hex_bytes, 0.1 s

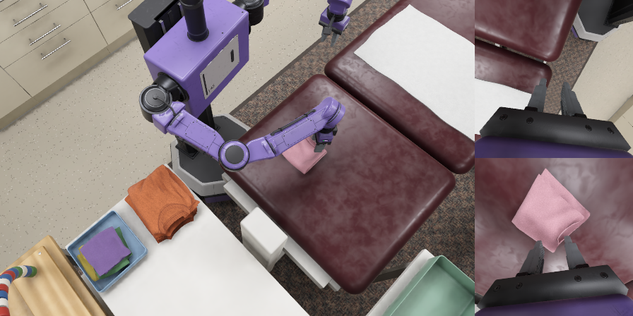R 252 1189 567, -3 100 -6, -5 6 100, 41. L 313 1082 958, 0 100 0, -80 0 60, 30. Base. Camera 2024, -3 92 40, 100 4 0

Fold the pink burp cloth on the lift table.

81A7D67F77E17E87348FB800800800800800800AD0800800800
